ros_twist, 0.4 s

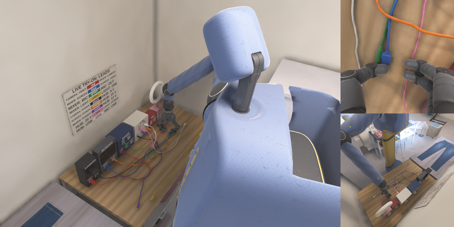R 444 -816 5, -1 -4 -100, 100 -1 -1, 33, tips 0 -31 156, 15 25 160, -15 25 160. Base. Camera 96 514 1234, 19 -76 -61, -96 -28 4

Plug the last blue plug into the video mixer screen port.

twist: {linear: {x: 0.000, y: 0.000, z: -0.001}, angular: {x: 0.00, y: 0.00, z: 0.00}}
gripper: {position: 0.035}
thumb: {thumb_x: 0.000, thumb_y: 0.013, thumb_z: 0.002}
index: {index_x: 0.000, index_y: 0.000, index_z: 0.000}
middle: {middle_x: 0.000, middle_y: 0.000, middle_z: 0.000}
cmd_vel: {linear: {x: 0.000, y: 0.000}, angular: {z: 0.000}}
